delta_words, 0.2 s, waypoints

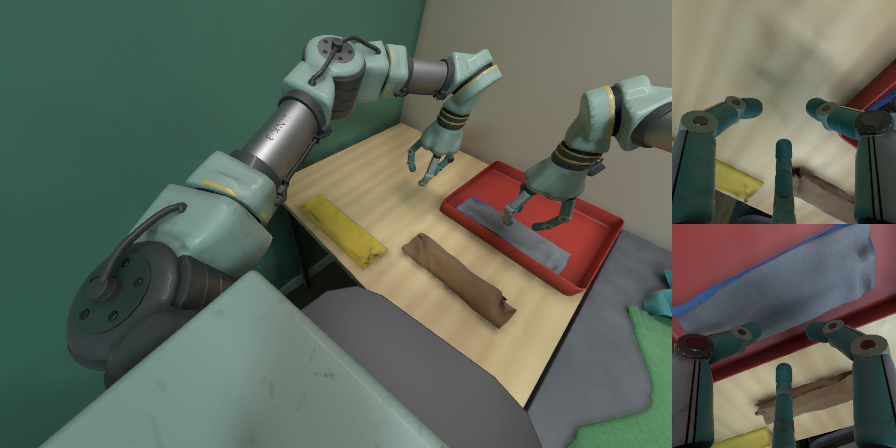R 430 392 341, 5 100 -3, -27 -2 -96, 48, tips 0 -32 147, 28 16 147, -27 16 147. L 241 392 502, -7 99 8, 97 5 25, 48, tips 0 32 147, 27 -16 147, -27 -16 147. Base. Camera 481, 0 77 63, 100 0 0

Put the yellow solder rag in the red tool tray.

R right 0 tipaway 0 open 1t500500500i500500500m500500500 L right 0 open 1t500500500i500500500m500500500 B500500536
